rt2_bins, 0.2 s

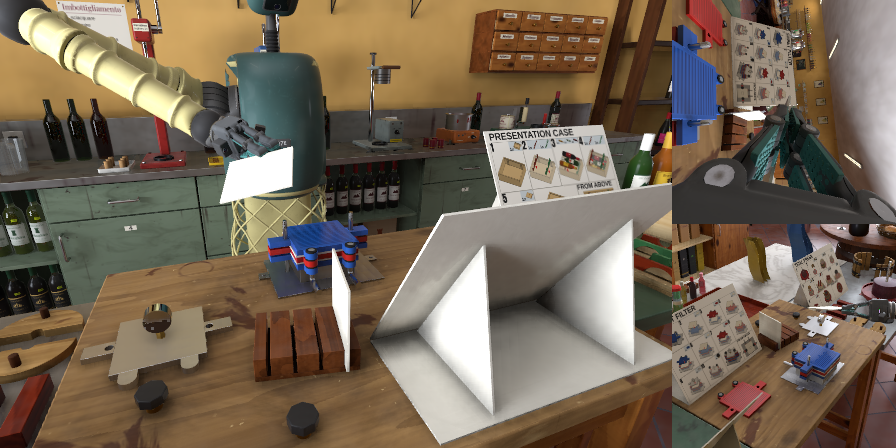R 711 -80 257, 85 51 -10, 29 -30 91, 3. Base. Camera 1468 -117 388, -91 22 -36, 23 97 0

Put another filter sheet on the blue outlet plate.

0 113 151 100 110 113 148 254 128 128 128
